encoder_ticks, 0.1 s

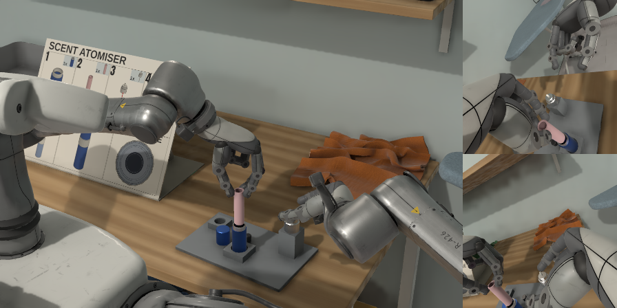R joints 50 78 -42 127 -120 34 -76, 549 -119 165, 12 85 -51, 99 -14 0, 25, tips 14 22 134, 16 79 135, 7 47 80, -11 43 71. L joints 74 47 -55 126 67 -76 47, 567 6 155, 0 -1 -100, -69 72 -1, 10, tips 16 -36 134, 26 -64 135, 6 -62 135, -11 -46 60. Torso joints 538. Camera -372 -554 816, 75 46 -47, 52 -86 -1
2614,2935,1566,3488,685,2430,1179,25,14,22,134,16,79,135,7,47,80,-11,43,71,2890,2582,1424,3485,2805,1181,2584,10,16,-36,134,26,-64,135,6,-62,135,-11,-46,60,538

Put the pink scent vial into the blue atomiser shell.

2614,2935,1566,3488,685,2430,1179,25,14,21,134,16,79,135,7,47,80,-11,43,72,2878,2585,1428,3483,2805,1194,2581,0,17,-45,131,25,-59,133,6,-57,133,-11,-46,60,539
